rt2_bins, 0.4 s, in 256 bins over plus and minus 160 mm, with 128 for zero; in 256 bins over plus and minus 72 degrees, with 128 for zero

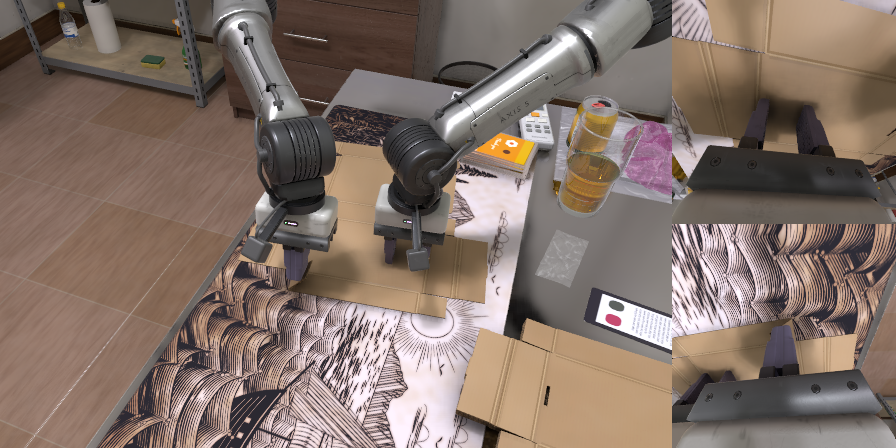R 705 -51 45, 17 1 -98, 8 -100 0, 0. L 610 81 16, 0 0 -100, 8 -100 0, 36. Base. Camera 1160 153 605, -68 -22 -70, -31 95 0

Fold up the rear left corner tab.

0 83 99 137 129 128 129 255 128 128 128 128 128 128 156 128 128 128
